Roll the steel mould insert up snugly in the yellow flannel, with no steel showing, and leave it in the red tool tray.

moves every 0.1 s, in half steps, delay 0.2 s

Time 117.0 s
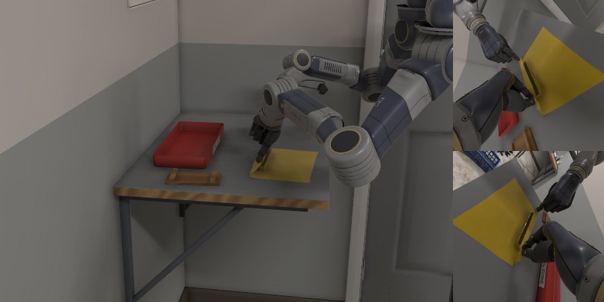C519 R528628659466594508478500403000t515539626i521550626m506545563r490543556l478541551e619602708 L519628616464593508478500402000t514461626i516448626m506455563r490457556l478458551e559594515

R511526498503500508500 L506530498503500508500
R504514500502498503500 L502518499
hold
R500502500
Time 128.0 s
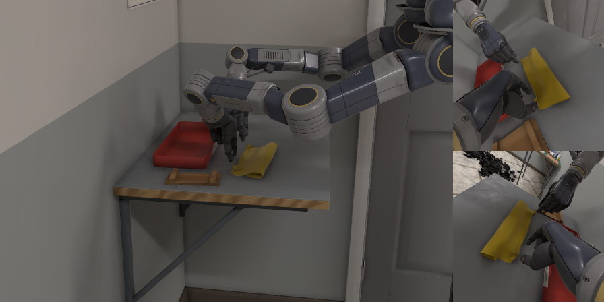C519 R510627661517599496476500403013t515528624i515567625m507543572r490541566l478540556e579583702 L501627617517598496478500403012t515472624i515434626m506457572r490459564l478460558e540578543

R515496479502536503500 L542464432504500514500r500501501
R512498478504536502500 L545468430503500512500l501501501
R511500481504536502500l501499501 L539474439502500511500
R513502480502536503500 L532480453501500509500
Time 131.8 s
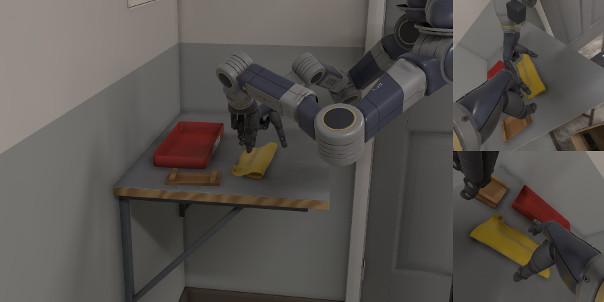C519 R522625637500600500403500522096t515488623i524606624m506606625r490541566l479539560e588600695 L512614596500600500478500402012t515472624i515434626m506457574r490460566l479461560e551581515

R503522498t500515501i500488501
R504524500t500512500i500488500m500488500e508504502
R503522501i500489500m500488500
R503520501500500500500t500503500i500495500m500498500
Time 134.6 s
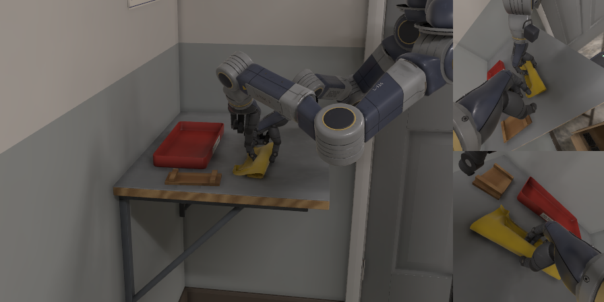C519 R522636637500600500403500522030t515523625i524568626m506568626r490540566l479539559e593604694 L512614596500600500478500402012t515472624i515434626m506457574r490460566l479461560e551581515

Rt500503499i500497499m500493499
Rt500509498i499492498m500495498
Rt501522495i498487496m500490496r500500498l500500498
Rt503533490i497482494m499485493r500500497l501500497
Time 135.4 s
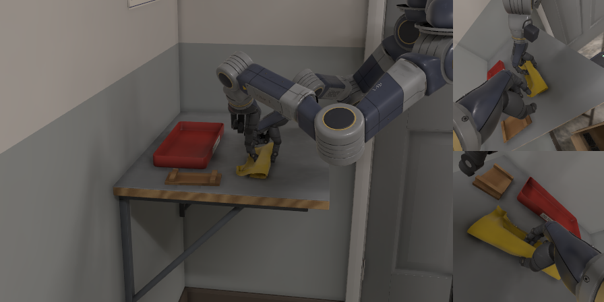C519 R523636637500600500403500522028t515521625i524565626m506565626r490540563l479539557e593604694 L512614596500600500478500402012t515472624i515434626m506457574r490460566l479461560e551581515

R497454502498500494500r500500497l500500498
R484438515498498494500t504538487i497480493l500500498e467466512
R473436532498496494500m499482492r500501497l500501498e469460518
R459456550498496494500l500501498e484466523
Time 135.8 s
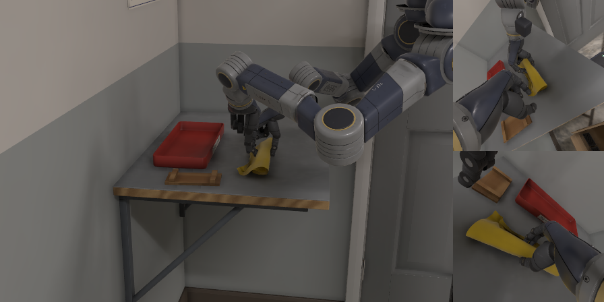C519 R522630637503600499403503522028t514521625i525564626m507565626r491540560l479540554e590602694 L512614596500600500478500402012t515472624i515434626m506457574r490460566l479461560e551581515

R449482561500494496500i496480493e495474522
R442494568500494496500r499501499l500501499e498476523
R442494566498494497500r499501499l500501499e495478518
R449494561499494498500e493478514
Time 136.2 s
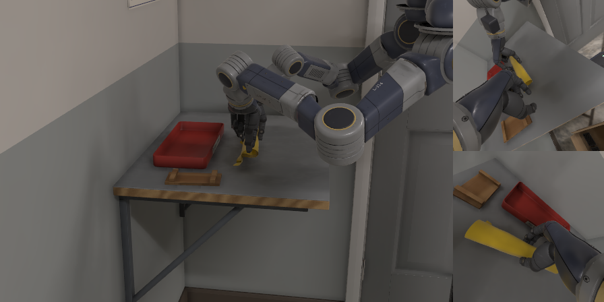C519 R514624647507600499402508519028t514521625i526564626m508565626r491541557l479541552e586595698 L512614596500600500478500402012t515472624i515434626m506457574r490460566l479461560e551581515

R459494550499494498500r500501499e492480510
R476494530e493488504
Rr500501499e496496500
hold
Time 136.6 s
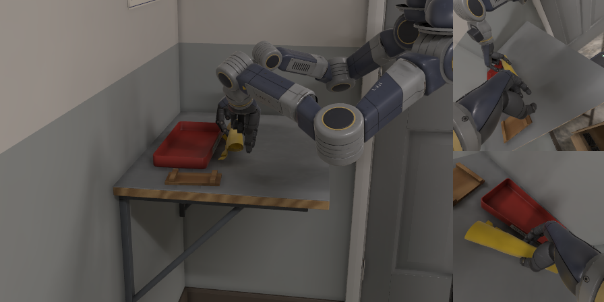C519 R501624661511599498402511514028t513521625i525563626m508565626r490542556l478542551e585591701 L512614596500600500478500402012t515472624i515434626m506457574r490460566l479461560e551581515

hold
hold
hold
hold
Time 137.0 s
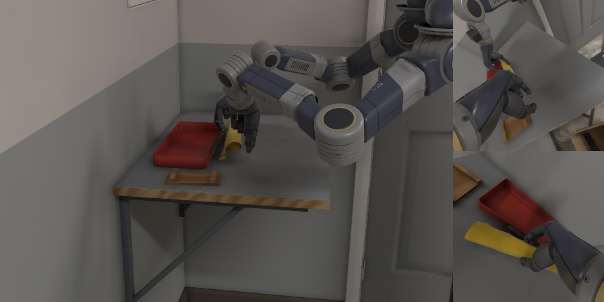C519 R501624661510599498402511514028t513521625i525563626m508565626r490543556l478542551e585591702 L512614596500600500478500402012t515472624i515434626m506457574r490460566l479461560e551581515

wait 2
R473496503500506500500
R443496508500510500500
R427494509500512500500
R423494509501514502500e445462466
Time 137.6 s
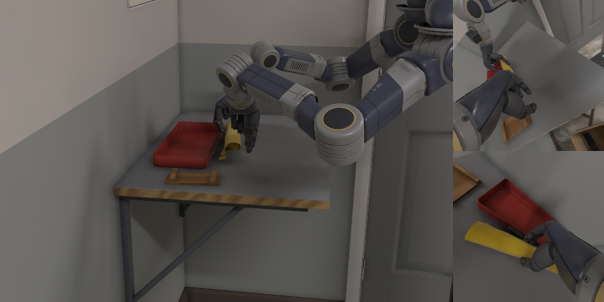C519 R499624662510599498402511516028t513521625i525563626m508565626r490543556l478542551e583590701 L512614596500600500478500402012t515472624i515434626m506457574r490460566l479461560e551581515

R426502510501512502500e449464462
R434510509500508500500i495480493e455470460
R449520506
R459524507502500503500
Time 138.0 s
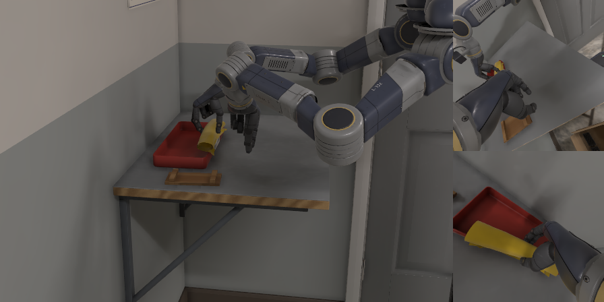C519 R484624664511599497403511524028t513521625i525563626m508565626r490543556l478542551e573583694 L512614596500600500478500402012t515472624i515434626m506457574r490460566l479461560e551581515

R467522505503500508500
R473520503502500511500i498479492
R481518503504500514500
R488514503505500516500
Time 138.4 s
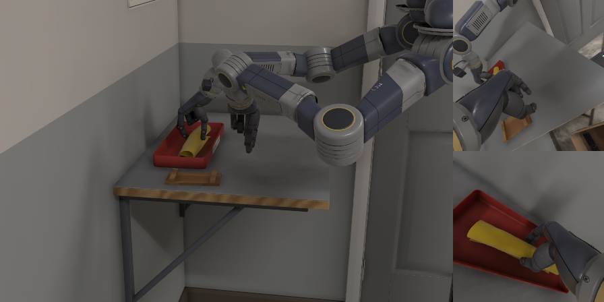C519 R472630665510600498404510526028t513521625i523564627m508565626r490543556l478542551e567581687 L512614596500600500478500402012t515472624i515434626m506457574r490460566l479461560e551581515

R496504500502500511500t505539486m497481492
R501500502500500504500
hold
hold
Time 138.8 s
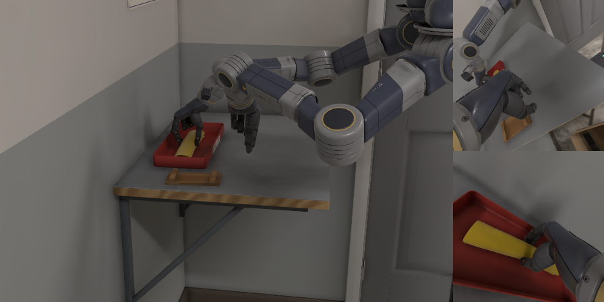C519 R468634666501600500403501526028t512521625i525563626m508565626r490543556l478542551e568583686 L512614596500600500478500402012t515472624i515434626m506457574r490460566l479461560e551581515

R503500501t506536488i496481493m499482492
Rt505528493i497489496m499489495r500499502l500499501
Rt504509498i498504499m500503498r500498506l500499503
Rt504496499i499514499m500512499l501497506
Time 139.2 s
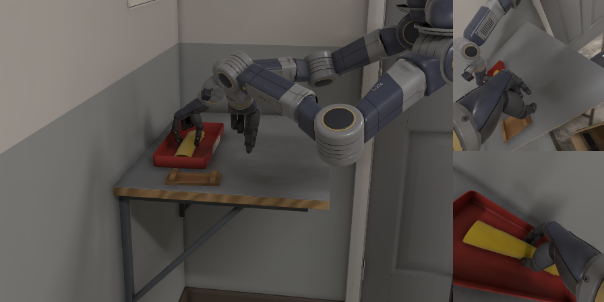C519 R468634666500600500403500526028t511521625i525563626m507565626r490543556l478542551e568584686 L512614596500600500478500402012t515472624i515434626m506457574r490460566l479461560e551581515

Rt503493499i499515499m500513499l501498507
R502496499t502490500i500513499m500512500r500500502
Rt500494500i500505500m500504500r500500502
Rt500498500r500500502
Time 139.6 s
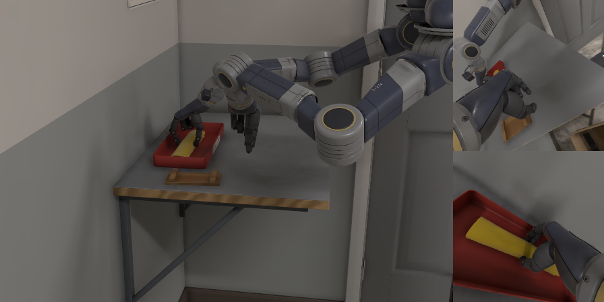C519 R468635666500600500403500526035t514522624i524571626m507572625r490541561l478539555e568584686 L512614596500600500478500402012t515472624i515434626m506457574r490460566l479461560e551581515

R503494501i500499500r500500502l500500501
R503474501t500501500i500499500r500500502
R504450500r500500502
R509434496
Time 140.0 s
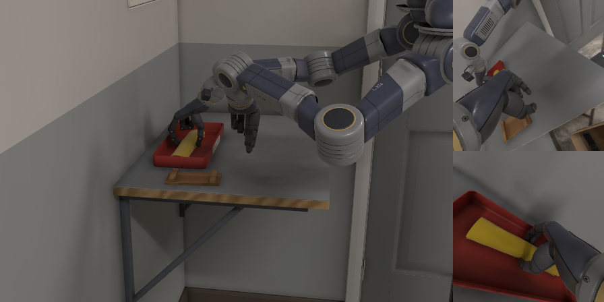C519 R468634666500600500403500526050t515514624i524579625m507579625r490540564l479539559e568584686 L512614596500600500478500402012t515472624i515434626m506457574r490460566l479461560e551581515

R518428495e498474518
R542436485e508484528
R567450475
R583460470
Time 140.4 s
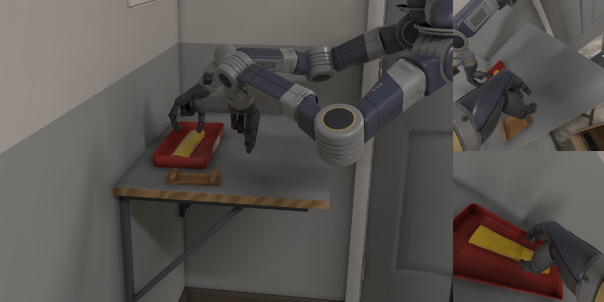C519 R469623665500600500403500526049t515515624i524579625m507579625r490540566l478539560e568580689 L512614596500600500478500402012t515472624i515434626m506457574r490460566l479461560e551581515

R586468468
R579476471
R561482477e514504515
R535490487
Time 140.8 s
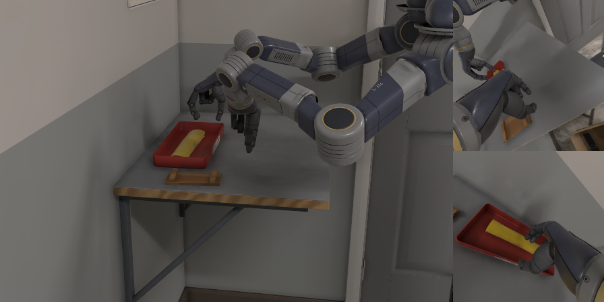C519 R483613660499600500403499526049t515515624i524579625m507579625r490540566l478539560e574582696 L512614596500600500478500402012t515472624i515434626m506457574r490460566l479461560e551581515

hold
R503500498
hold
hold
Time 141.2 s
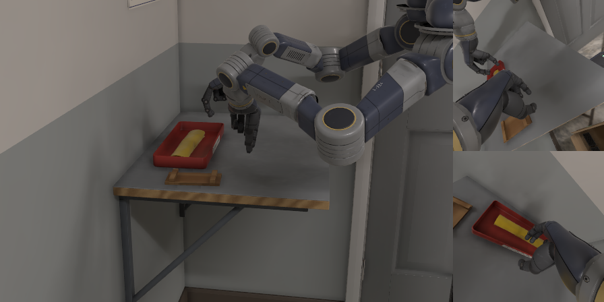C519 R494609656500600500403500526049t515515624i524579625m507579625r490540566l478539560e576583699 L512614596500600500478500402012t515472624i515434626m506457574r490460566l479461560e551581515

R503498501
hold
hold
hold
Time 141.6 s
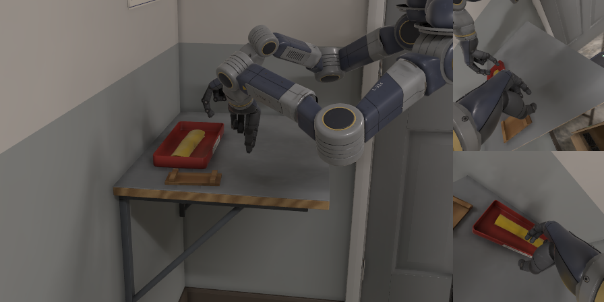C519 R494609656500600500403500526049t515515624i524579625m507579625r490540566l478539560e576583698 L512614596500600500478500402012t515472624i515434626m506457574r490460566l479461560e551581515

hold
hold
hold
hold
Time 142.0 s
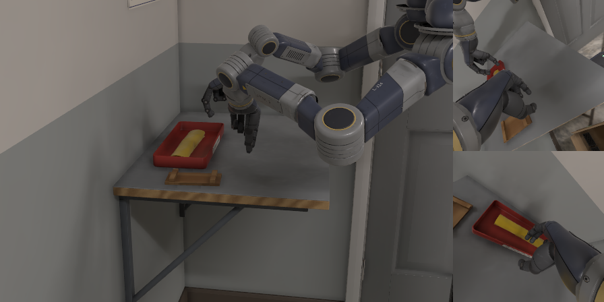C519 R494609656500600500403500526049t515515624i524579625m507579625r490540566l478539560e576583698 L512614596500600500478500402012t515472624i515434626m506457574r490460566l479461560e551581515

done
